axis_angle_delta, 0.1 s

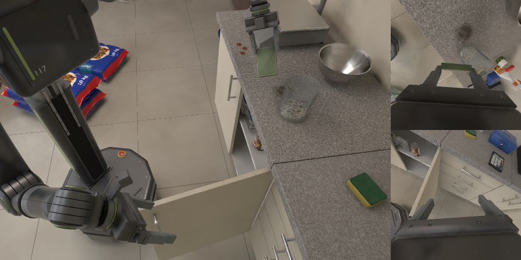R 627 -152 535, 47 52 -71, 88 -32 35, 110. L 529 556 564, 47 -24 -85, 86 34 38, 69. Camera 836 -288 1175, -37 50 -79, 80 60 0

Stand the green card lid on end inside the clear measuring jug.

right position: 0.0 0.0 0.0
left position: 1.5 -0.8 2.0; rotation: 0.68 0.18 -0.71 9.2; gripper: 6.8
